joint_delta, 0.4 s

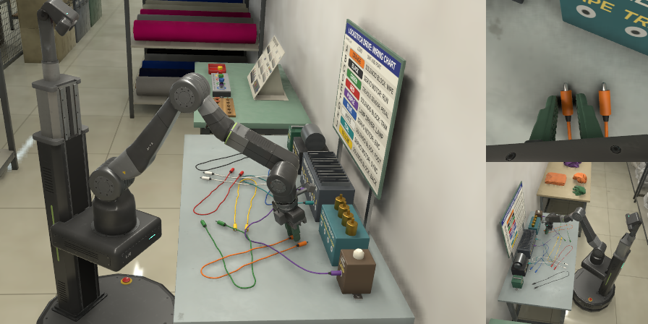R joints -13 46 67 15 56 -54, 672 130 15, 15 26 -95, 86 -51 0, 21. Torso joints 296. Base. Camera 1137 -1179 921, -40 81 -43, 88 47 5

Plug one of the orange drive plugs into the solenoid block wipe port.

R500501500500499500479 B500500500
